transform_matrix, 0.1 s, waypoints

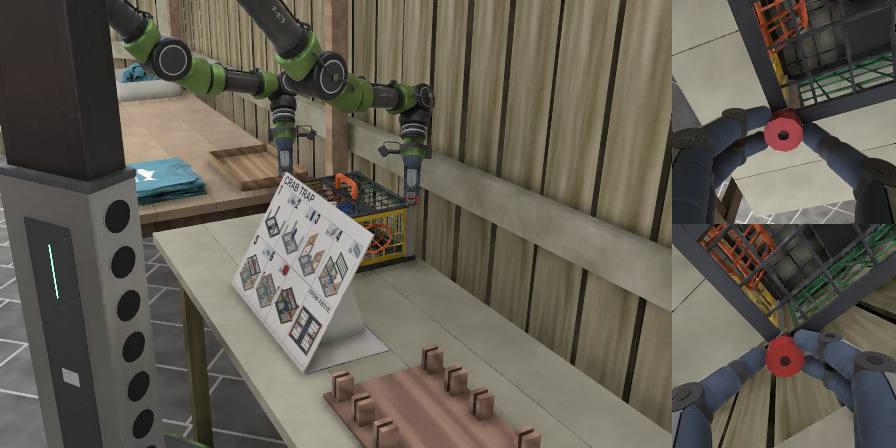R 574 -411 952, 3 1 -100, 92 38 3, 23, tips 0 -22 145, 12 16 147, -12 20 146. L 553 -54 953, 2 1 -100, -84 -54 -3, 23, tips 0 21 145, 12 -18 146, -12 -19 146. Base. Camera -1006 -1081 1582, 81 45 -38, 49 -87 0
right matrix: -0.380 0.925 0.027 0.574 0.925 0.380 0.011 -0.411 0.000 0.029 -1.000 0.952; gripper: 0.023; thumb: 0.000 -0.022 0.145; index: 0.012 0.016 0.147; middle: -0.012 0.020 0.146
left matrix: 0.539 -0.842 0.022 0.553 -0.842 -0.539 0.012 -0.054 0.002 -0.025 -1.000 0.953; gripper: 0.023; thumb: 0.000 0.021 0.145; index: 0.012 -0.018 0.146; middle: -0.012 -0.019 0.146
base: 0.000 0.000 0.000

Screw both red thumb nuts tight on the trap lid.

right matrix: -0.414 0.910 0.026 0.574 0.910 0.413 0.015 -0.413 0.003 0.030 -1.000 0.953; gripper: 0.024; thumb: 0.000 -0.024 0.144; index: 0.012 0.017 0.146; middle: -0.012 0.021 0.146
left matrix: 0.570 -0.821 0.019 0.552 -0.822 -0.570 0.014 -0.055 0.000 -0.024 -1.000 0.953; gripper: 0.025; thumb: 0.000 0.023 0.145; index: 0.012 -0.020 0.146; middle: -0.012 -0.020 0.146
base: -0.001 0.000 0.000
